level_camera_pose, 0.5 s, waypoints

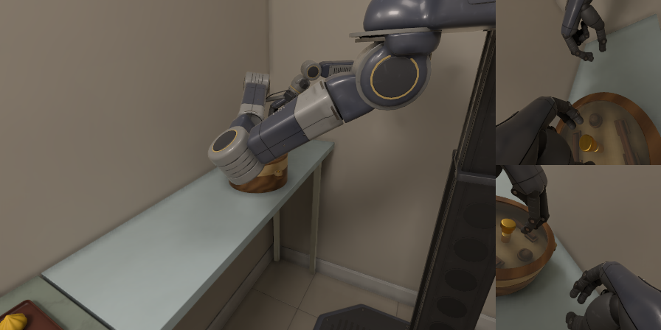R 116 295 1086, 0 100 0, -99 0 14, 19, tips 15 30 124, 24 64 125, 6 63 125, -10 40 66, -21 39 60. L 17 303 913, -2 100 0, 12 1 -99, 56, tips 15 -11 124, 23 -81 125, 6 -82 125, -10 -40 60, -22 -40 54. Base. Camera 448, -2 39 92, 100 5 0
R529574521500600500401500514019t500500500i500500500m500500500r500500500l500500500 L504576478498600500512501401056t500500500i500500500m500500500r500500500l500500500 B500500500

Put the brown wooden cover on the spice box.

R529574521499600500401499515019l501500500 L502567454498600500533500405060t500502500i500497500m500498500r500500504l501501505
